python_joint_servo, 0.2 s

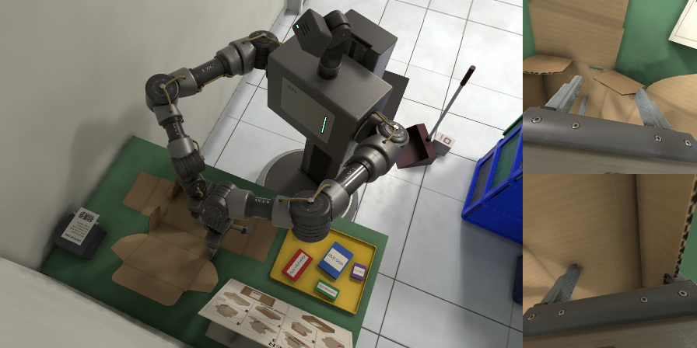R joints 98 14 -110 91 -63 12 57, 534 -75 15, -3 16 -99, -93 -36 -2, 100. L joints 106 6 -109 78 -71 17 96, 588 53 90, 6 -8 -100, 93 37 3, 83. Torso joints 634. Base. Camera 745 413 1310, -31 -31 -90, -70 71 -1
right.servo_j([1.716, 0.243, -1.918, 1.594, -1.108, 0.203, 1.001])
right.gripper.move(0.100)
left.servo_j([1.846, 0.100, -1.900, 1.368, -1.234, 0.294, 1.670])
left.gripper.move(0.083)
torso.move(0.634)
base.move(0.000, 0.000, 0.000)

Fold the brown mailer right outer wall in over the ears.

right.servo_j([1.705, 0.227, -1.929, 1.555, -1.112, 0.229, 0.982])
left.servo_j([1.871, 0.099, -1.910, 1.468, -1.201, 0.330, 1.775])
left.gripper.move(0.082)
base.move(0.000, 0.000, -0.001)
